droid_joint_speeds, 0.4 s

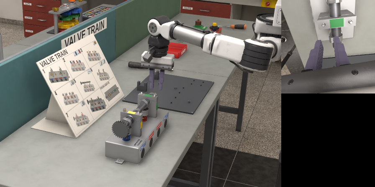R joints -92 100 83 115 -102 -92 61, 606 241 1031, 0 0 -100, 100 9 0, 22. Torso joints 686. Base. Camera 146 1753 1671, 30 -87 -39, -94 -34 3

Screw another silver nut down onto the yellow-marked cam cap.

[0.04, 0.04, 0.03, 0.30, -0.03, 0.11, -1.05, 0.80, 0.000, 0.000, 0.000, 0.000]
